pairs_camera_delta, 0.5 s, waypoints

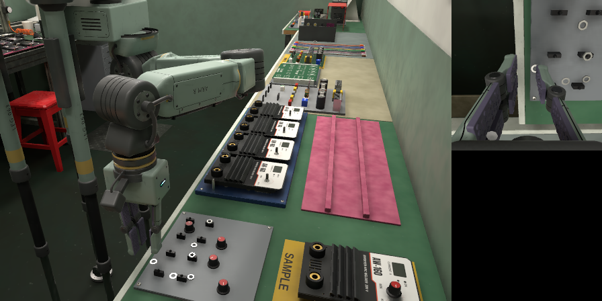R -134 152 631, 1 89 45, 96 11 -25, 22. Base. Camera 1264, 0 -89 -45

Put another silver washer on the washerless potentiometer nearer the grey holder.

position x=-4 y=+14 z=+7 rotation rx=+1.0 ry=-1.6 rz=+3.1 | base forward=+0 left=+0 turn_left=+0.0
